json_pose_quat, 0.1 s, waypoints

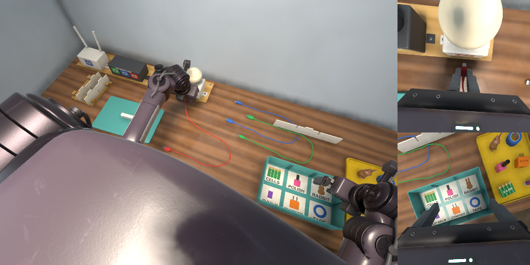R 425 -230 168, 34 0 -94, 0 -100 0, 110. L 527 383 56, 33 9 -94, 25 -97 0, 12. Base. Head 34 62. Camera 107 38 747, 39 27 -88, 56 -83 0
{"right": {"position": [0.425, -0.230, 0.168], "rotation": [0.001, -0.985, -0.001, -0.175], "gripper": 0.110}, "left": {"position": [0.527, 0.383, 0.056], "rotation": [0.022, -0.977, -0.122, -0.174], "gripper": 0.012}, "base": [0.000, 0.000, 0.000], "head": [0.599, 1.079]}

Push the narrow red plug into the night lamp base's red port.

{"left": {"position": [0.529, 0.383, 0.057], "rotation": [0.023, -0.977, -0.123, -0.175], "gripper": 0.000}, "head": [0.597, 1.079]}
